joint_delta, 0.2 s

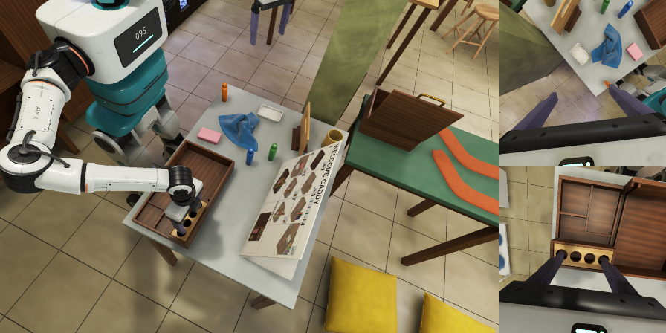R joints 101 55 -119 93 -85 70 36, 481 -335 76, 0 0 -100, 0 100 0, 93. L joints 139 55 -122 94 116 -98 3, 440 340 339, 0 0 -100, -50 -87 0, 128. Torso joints 387. Base. Camera 712 -567 935, -13 50 -86, 91 41 10

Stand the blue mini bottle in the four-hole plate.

R536491513510522540503500 L499501500500500501500500
